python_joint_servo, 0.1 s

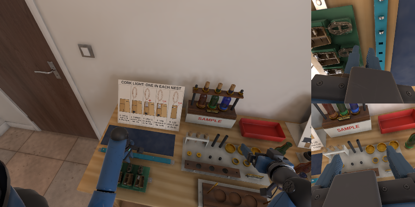R joints 31 -12 145 25 -83 -22, 452 -328 303, 82 0 -57, 0 -100 0, 94. L joints 3 0 104 4 -105 70, 428 220 58, -2 -7 -100, 95 -31 0, 19. Torso joints 742. Base. Camera 108 14 866, 67 12 -73, 18 -98 0
right.servo_j([0.535, -0.202, 2.526, 0.435, -1.449, -0.383])
right.gripper.move(0.094)
left.servo_j([0.056, -0.004, 1.815, 0.071, -1.835, 1.219])
left.gripper.move(0.019)
torso.move(0.742)
base.move(0.000, 0.000, 0.000)

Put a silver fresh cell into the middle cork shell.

left.servo_j([0.105, 0.054, 1.727, 0.092, -1.786, 1.451])
